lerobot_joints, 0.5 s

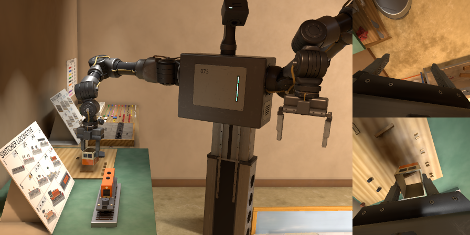R joints 83 96 -107 124 -69 -13 96, 253 -543 91, 0 0 -100, -33 94 0, 53. L joints -30 140 31 120 -58 30 155, 439 366 349, 0 0 -100, 0 100 0, 110. Torso joints 804. Base. Camera 1477 489 605, -88 -44 -21, -45 89 4
{"right_j1.pos": 82.7, "right_j2.pos": 96.0, "right_j3.pos": -106.8, "right_j4.pos": 124.0, "right_j5.pos": -69.3, "right_j6.pos": -12.8, "right_j7.pos": 96.2, "right_grip.pos": 48, "left_j1.pos": -29.9, "left_j2.pos": 139.7, "left_j3.pos": 30.7, "left_j4.pos": 120.3, "left_j5.pos": -58.2, "left_j6.pos": 29.9, "left_j7.pos": 155.4, "left_grip.pos": 100, "t1.pos": 804.4, "forward.pos": 0.0, "left.pos": 0.0, "turn_left.pos": 0.0}

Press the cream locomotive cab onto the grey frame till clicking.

{"right_j1.pos": 88.3, "right_j2.pos": 76.9, "right_j3.pos": -102.5, "right_j4.pos": 128.6, "right_j5.pos": -79.0, "right_j6.pos": -9.0, "right_j7.pos": 117.0, "right_grip.pos": 38, "left_j1.pos": -30.1, "left_j2.pos": 139.6, "left_j3.pos": 30.6, "left_j4.pos": 120.4, "left_j5.pos": -58.1, "left_j6.pos": 29.6, "left_j7.pos": 155.4, "left_grip.pos": 100, "t1.pos": 806.1, "forward.pos": 0.0, "left.pos": -0.1, "turn_left.pos": 0.0}
